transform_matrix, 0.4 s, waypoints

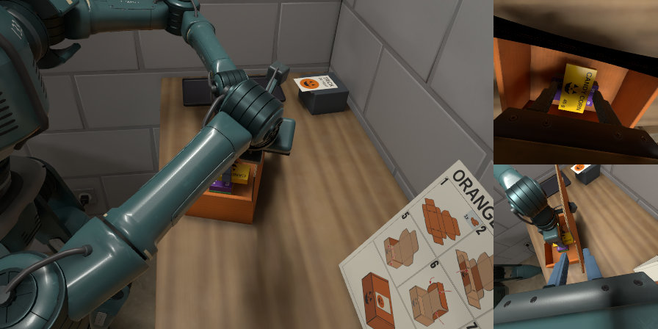R 513 44 245, 0 67 -74, 100 -4 -4, 28. L 442 189 59, -1 0 -100, -2 -100 0, 66. Base. Camera 552 -490 660, -8 75 -65, 99 14 4
right matrix: 0.052 0.999 -0.003 0.513 0.742 -0.037 0.669 0.044 0.668 -0.037 -0.743 0.245; gripper: 0.028
left matrix: 1.000 -0.015 -0.007 0.442 -0.015 -1.000 -0.003 0.189 -0.007 0.003 -1.000 0.059; gripper: 0.066
base: 0.000 0.000 0.000

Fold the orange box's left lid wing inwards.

right matrix: 0.052 0.999 -0.003 0.513 0.742 -0.037 0.669 0.043 0.668 -0.037 -0.743 0.245
left matrix: 0.997 0.077 -0.023 0.438 0.076 -0.997 -0.029 0.220 -0.025 0.027 -0.999 0.129; gripper: 0.055
